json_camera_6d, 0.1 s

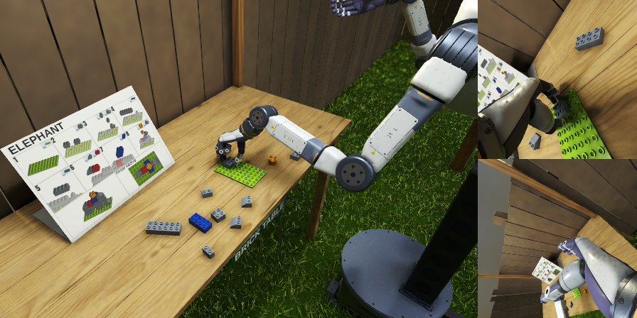R 373 -551 1107, -79 32 -52, -58 -11 81, 96, tips 15 -12 123, 21 106 124, 4 106 125, -13 107 122, -28 104 102. L -33 3 1134, -16 89 42, 83 35 -44, 38, tips 15 -19 125, 23 -72 125, 6 -72 125, -10 -42 57, -22 -41 51. Base. Camera 735, 0 -79 -62
{"right": {"position": [0.373, -0.551, 1.107], "rotation": [-0.201, -0.939, -0.279, -0.581, -0.115, 0.806], "gripper": 0.096, "thumb": [0.015, -0.012, 0.123], "index": [0.021, 0.106, 0.124], "middle": [0.004, 0.106, 0.125], "ring": [-0.013, 0.107, 0.122], "little": [-0.028, 0.104, 0.102]}, "left": {"position": [-0.033, 0.003, 1.134], "rotation": [0.536, -0.276, 0.798, 0.829, 0.352, -0.435], "gripper": 0.038, "thumb": [0.015, -0.019, 0.125], "index": [0.023, -0.072, 0.125], "middle": [0.006, -0.072, 0.125], "ring": [-0.010, -0.042, 0.057], "little": [-0.022, -0.041, 0.051]}, "base": [0.000, 0.000, 0.000]}

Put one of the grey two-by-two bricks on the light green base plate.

{"right": {"position": [0.373, -0.551, 1.107], "rotation": [-0.202, -0.939, -0.279, -0.581, -0.115, 0.806], "gripper": 0.096, "thumb": [0.015, -0.012, 0.123], "index": [0.021, 0.106, 0.124], "middle": [0.004, 0.106, 0.125], "ring": [-0.013, 0.107, 0.122], "little": [-0.028, 0.104, 0.102]}, "left": {"position": [-0.035, -0.010, 1.119], "rotation": [0.536, -0.275, 0.798, 0.829, 0.352, -0.435], "gripper": 0.041, "thumb": [0.015, -0.018, 0.125], "index": [0.023, -0.075, 0.125], "middle": [0.006, -0.075, 0.125], "ring": [-0.010, -0.040, 0.061], "little": [-0.021, -0.039, 0.056]}, "base": [0.000, 0.000, 0.000]}
